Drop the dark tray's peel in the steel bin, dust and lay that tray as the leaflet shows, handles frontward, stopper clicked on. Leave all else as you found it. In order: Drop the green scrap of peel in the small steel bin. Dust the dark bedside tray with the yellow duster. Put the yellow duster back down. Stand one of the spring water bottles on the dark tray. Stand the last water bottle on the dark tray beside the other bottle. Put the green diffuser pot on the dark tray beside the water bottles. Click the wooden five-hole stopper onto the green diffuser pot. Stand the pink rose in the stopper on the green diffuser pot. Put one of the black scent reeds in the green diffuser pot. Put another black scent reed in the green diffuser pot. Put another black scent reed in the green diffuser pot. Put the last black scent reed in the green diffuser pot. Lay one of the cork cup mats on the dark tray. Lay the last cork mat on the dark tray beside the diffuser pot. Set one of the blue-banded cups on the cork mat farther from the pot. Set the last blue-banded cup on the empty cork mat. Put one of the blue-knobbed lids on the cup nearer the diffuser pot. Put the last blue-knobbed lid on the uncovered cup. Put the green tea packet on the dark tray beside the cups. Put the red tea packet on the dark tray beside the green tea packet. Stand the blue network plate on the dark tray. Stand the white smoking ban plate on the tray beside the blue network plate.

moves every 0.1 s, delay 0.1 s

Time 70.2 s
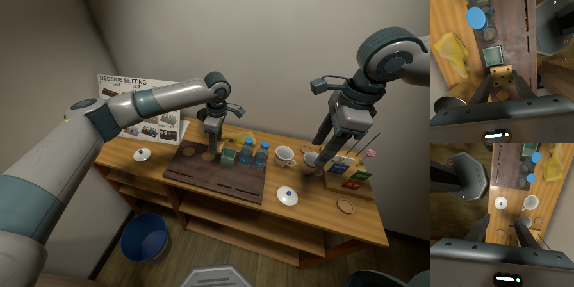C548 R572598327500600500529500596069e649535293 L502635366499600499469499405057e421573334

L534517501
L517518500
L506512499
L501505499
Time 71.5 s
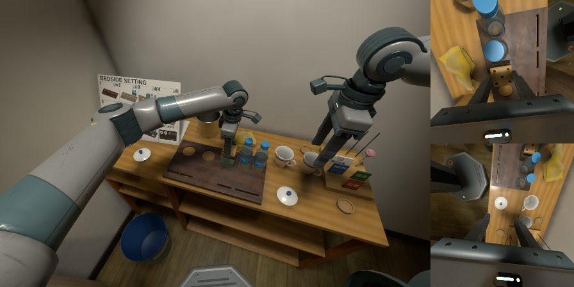C548 R572598327500600500529500596069e649535293 L514642367500600500471500404057e435577334

L499506499
L499507499
L499507499
L499506499
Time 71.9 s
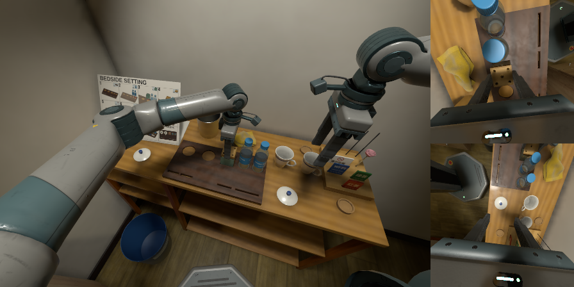C548 R572598327500600500529500596069e649535293 L514645367500600500471500404057e435579334

L499506499
L499507499
L499510499
L499512499
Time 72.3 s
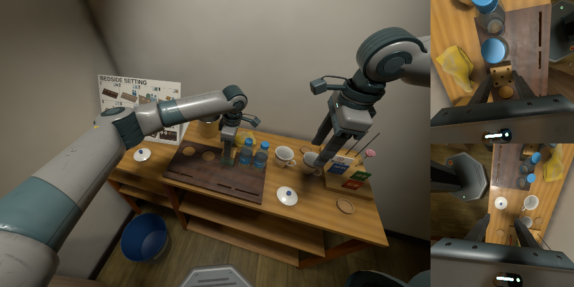C548 R572598328500600500529500596069e649535293 L514646368500600500471500404057e435579334

L499514499
L499516499
L499518499
L499500500
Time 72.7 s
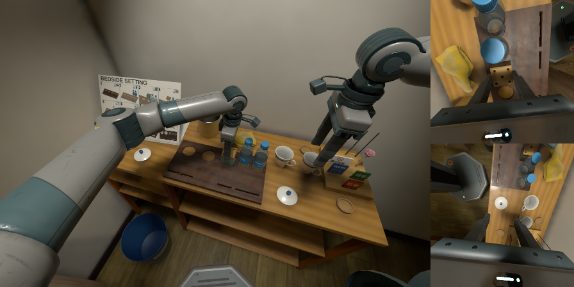C548 R572598328500600500529500596069e649535294 L514646369500600501471501404057e436580335

hold
hold
hold
hold
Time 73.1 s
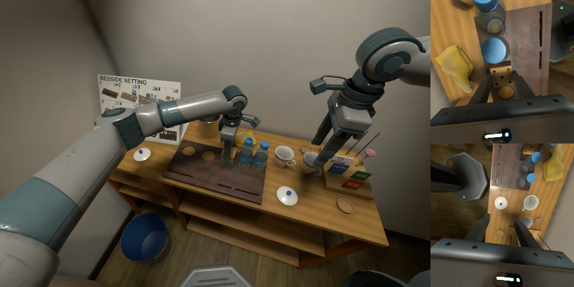C548 R572598328500600500530500596069e649535293 L514646368500600500471500404057e435580334

hold
L499499499500500500511
L499499498
hold
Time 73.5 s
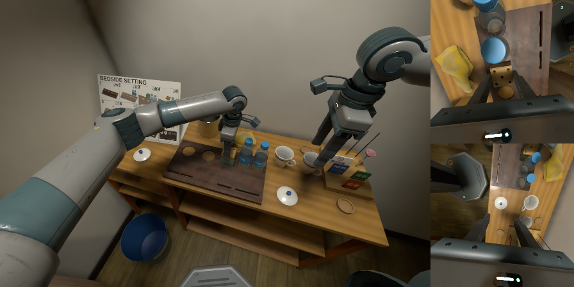C548 R572598328500600500529500596069e649535293 L514646368500600500471500404068e435580334

hold
hold
hold
R508502502500499500484 L499489498
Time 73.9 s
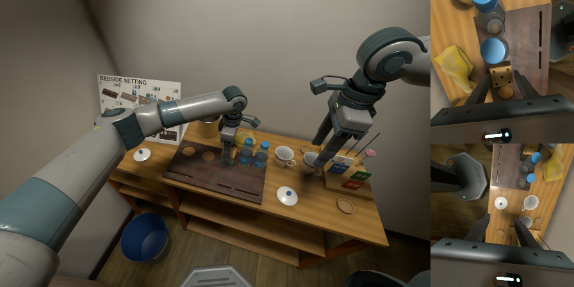C548 R572598327500600500529500596069e649535293 L514646367500600500471500404068e435580334

R519505506 L496479497
R534509510500497500500 L486466491
R546512513500496500500 L475460483
R553513516500495500500 L465458476e461482500
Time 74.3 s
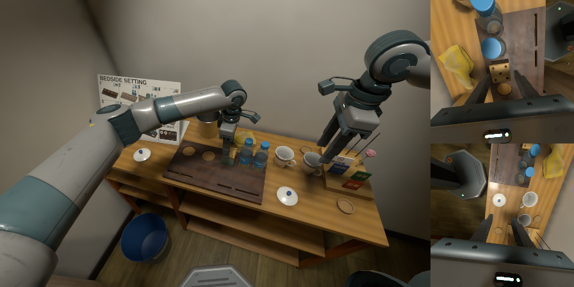C548 R578599329500600500528500596053e652537289 L513641366500600500471500404068e434578334

R557514518501495499500 L459459472e456481498
R558515519501495499500 L455461471
R559516519501495499500 L454462470
R559517519500495499500 L453463469e453468493
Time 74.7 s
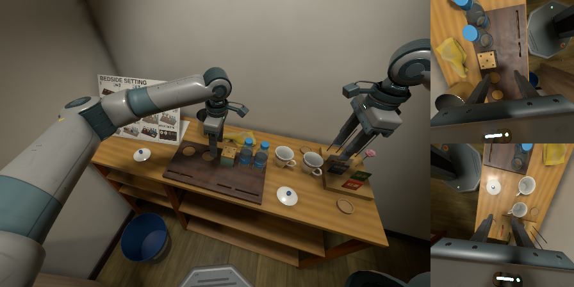C548 R598605337499600500522500598053e658544278 L498626357501600501471501404068e419572334

R559518519500495499500 L452465468e451468490
R559518519501495499500 L451467467e450467487
R558518519501495499500 L450469466e449464483
R558519520501495499500 L449471465e450466481
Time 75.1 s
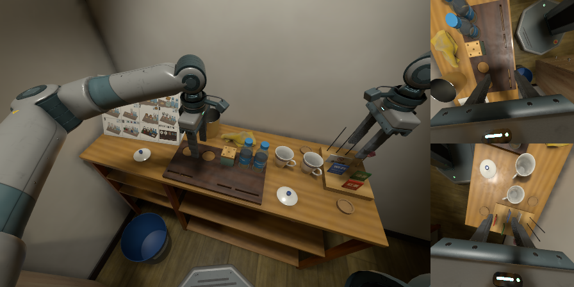C548 R618612343499600499516501599053e661548270 L483615347501600501471501404068e402562330

R557520520501494499500e500504498 L449473465
R557522520501494499500 L448476464
R557520521501495499500 L448477465e452476470
R555521520501495499500 L447479464e450472465
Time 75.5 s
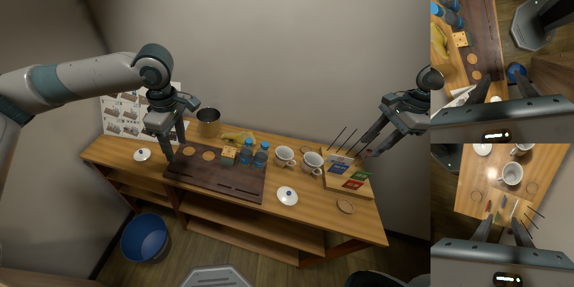C548 R638618350499600500510500600053e661549268 L466606336501600501471501404068e385552323

R552520519501495499500 L446482464
R543517516501496499500 L447484464
R532514512501497499500 L449486466
R519508508 L457489471
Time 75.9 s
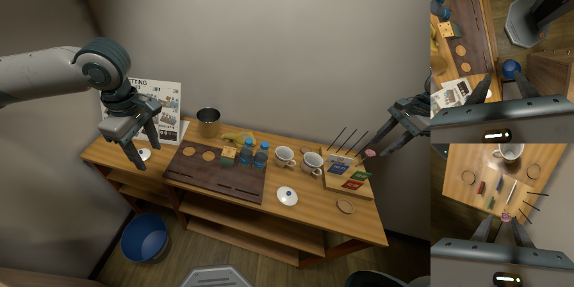C548 R655626356499600500505501600053e661550271 L449600325500600501471501404068e368545310

L467491477
L480495486
hold
hold
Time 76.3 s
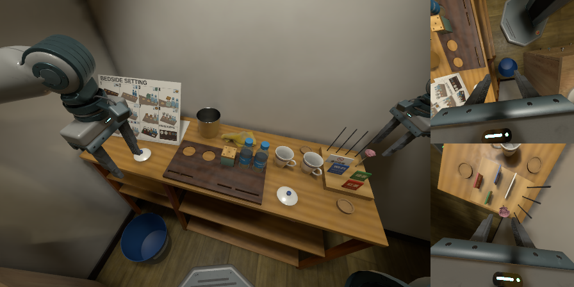C548 R659627358500600500503500600053e660551273 L439598318501600500471500404068e358544300

hold
hold
hold
hold
hold
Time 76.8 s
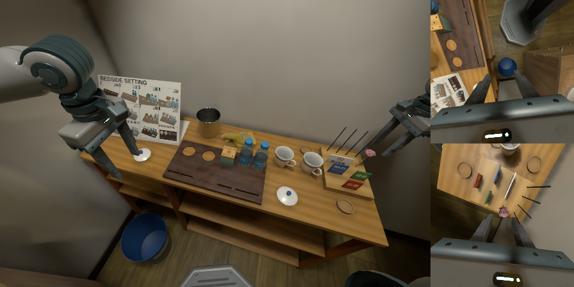C548 R658627358500600500503500600053e660551273 L439598318500600500471500404068e357544299

R497498499 L498500498
hold
R497498498
hold
L499499499
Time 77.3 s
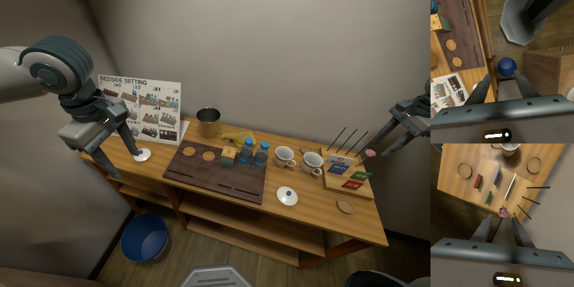C548 R658627358500600500503500600053e660551273 L439598318500600500471500404068e357544299

R499498499
hold
R498500500
R494505501500500502500
R491513502499500504500
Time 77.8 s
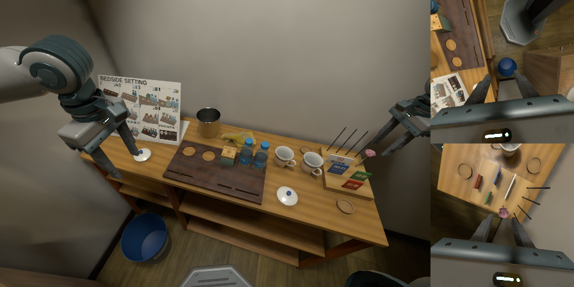C548 R658627358500600500503500600053e660551273 L439598318500600500471500404068e357544299

R492521501
R494526500500500503500
R496523499
R498517499
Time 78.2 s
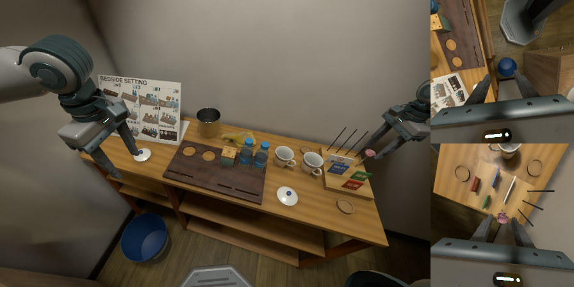C548 R656635358496600499503501600053e660552275 L439598318500600500471500404068e357544299

R498509499
R499503499500500500500
hold
hold
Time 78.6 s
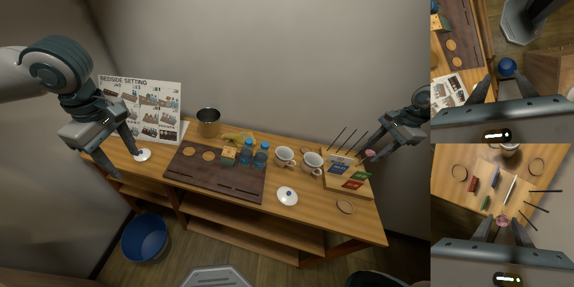C548 R655638359495600500504501600053e659553275 L439598318500600500471500404068e357544299

R499498499500500500472
hold
hold
hold
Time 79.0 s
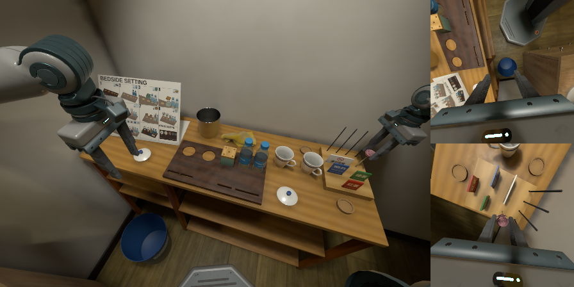C548 R655638359495600499504501600035e659553275 L439598318500600500471500404068e357544299

hold
R499490499
R500478499
R499460499
